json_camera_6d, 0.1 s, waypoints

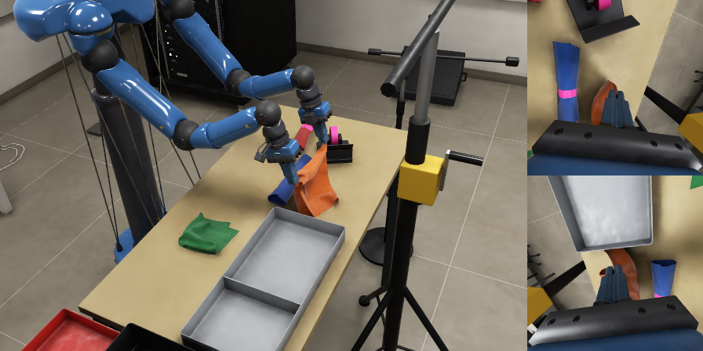R 88 10 1623, 34 83 44, -81 2 58, 3. L 198 -121 1787, 34 83 44, 82 -3 -57, 2. Base. Camera 1165, -6 -80 -60
{"right": {"position": [0.088, 0.010, 1.623], "rotation": [-0.473, 0.557, -0.683, -0.813, 0.022, 0.581], "gripper": 0.003}, "left": {"position": [0.198, -0.121, 1.787], "rotation": [0.465, -0.556, 0.689, 0.818, -0.027, -0.574], "gripper": 0.002}, "base": [0.000, 0.000, 0.000]}

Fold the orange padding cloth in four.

{"right": {"position": [0.088, 0.009, 1.622], "rotation": [-0.480, 0.557, -0.678, -0.809, 0.017, 0.587], "gripper": 0.005}, "left": {"position": [0.198, -0.123, 1.786], "rotation": [0.456, -0.555, 0.695, 0.823, -0.034, -0.567], "gripper": 0.000}, "base": [0.000, 0.000, 0.000]}
